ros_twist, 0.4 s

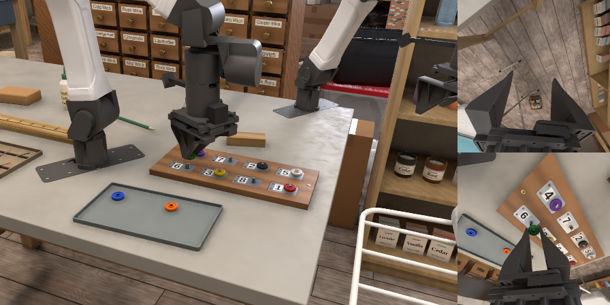R 199 -161 47, 3 1 -100, -9 100 1, 21. L 398 296 117, -4 3 -100, 8 100 3, 75. Camera 782 -509 388, -71 54 -45, 59 81 4

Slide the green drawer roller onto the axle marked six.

right_twist: {linear: {x: -0.002, y: -0.004, z: -0.005}, angular: {x: -0.01, y: 0.01, z: 0.05}}
right_gripper: {position: 0.016}
left_twist: {linear: {x: 0.000, y: 0.000, z: 0.000}, angular: {x: 0.00, y: 0.00, z: 0.00}}
left_gripper: {position: 0.075}
